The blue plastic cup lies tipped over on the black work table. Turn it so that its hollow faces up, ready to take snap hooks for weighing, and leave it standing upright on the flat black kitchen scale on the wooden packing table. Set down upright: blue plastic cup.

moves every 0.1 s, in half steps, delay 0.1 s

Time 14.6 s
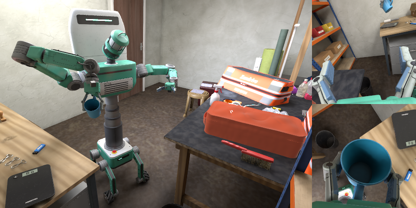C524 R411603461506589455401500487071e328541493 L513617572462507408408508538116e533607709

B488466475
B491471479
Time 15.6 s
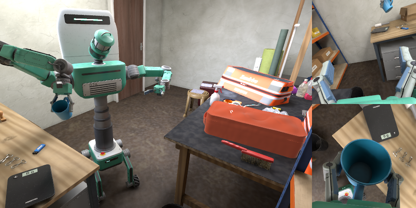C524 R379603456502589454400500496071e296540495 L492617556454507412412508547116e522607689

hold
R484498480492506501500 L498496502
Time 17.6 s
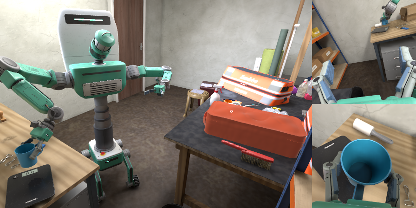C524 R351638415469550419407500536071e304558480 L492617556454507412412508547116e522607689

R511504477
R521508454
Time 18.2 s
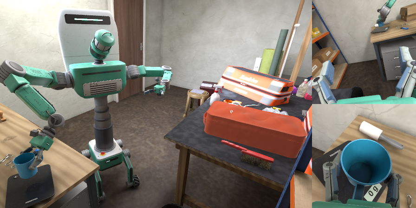C524 R357643402468550420407500537071e313562476 L492617556454507412412508547116e522607689

R510536479e526528487
R503534490e519526488
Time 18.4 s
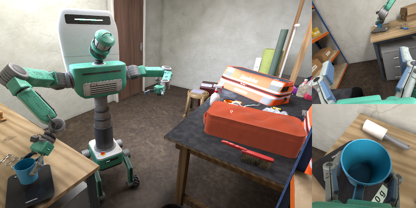C524 R359648398468551420407500537071e318567474 L492617556454507412412508547116e522607689

R498528498498498500500
R498520500
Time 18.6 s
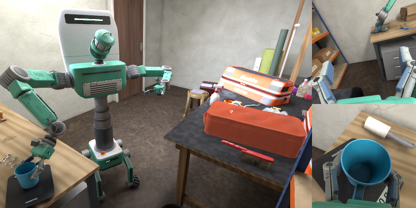C524 R359651398468551420407500537071e319568473 L492617556454507412412508547116e522607689

R498510502
hold
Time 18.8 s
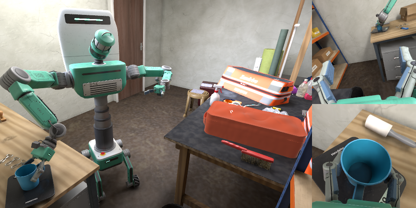C524 R359652398469551419407500536071e319569472 L492617556454507412412508547116e522607689

hold
hold
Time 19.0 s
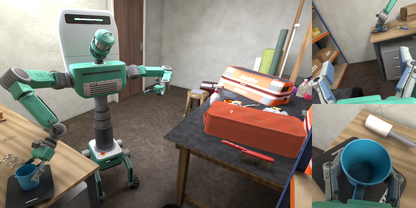C524 R359652398469551419407500536071e320569472 L492617557454507412412508547116e522607689

R498502502502500500532
hold
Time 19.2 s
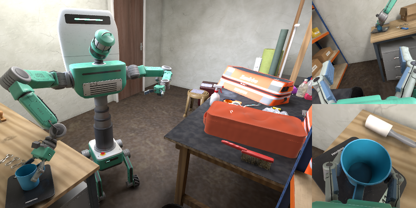C524 R359652398469551420407500536071e320569472 L492617557454507412412508547116e522607689

R498502502500500500500
hold
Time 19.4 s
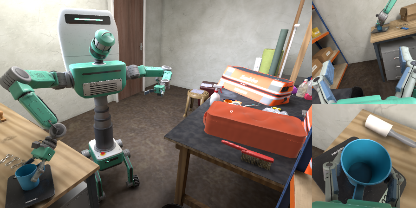C524 R359652398469551420407500536072e320569472 L492617557454507412412508547116e522607689

hold
hold
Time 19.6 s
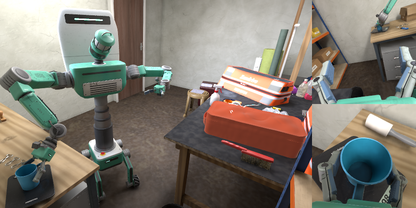C524 R359653398469551420407500536104e320570472 L492617556454507412412508547116e522607689

hold
hold
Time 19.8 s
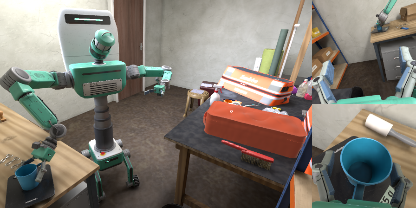C524 R359653398469551420407500536104e320570472 L492617556454507412412508547116e522607689

R502490514
R510474535
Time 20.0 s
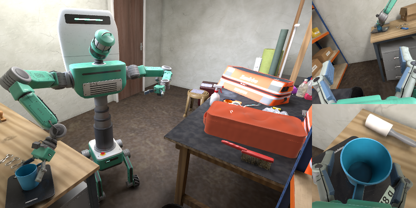C524 R359653398469551420407500536104e320570472 L492617556454507412412508547116e522607689

R518456554e495470511
R523444567502500498500e494462515
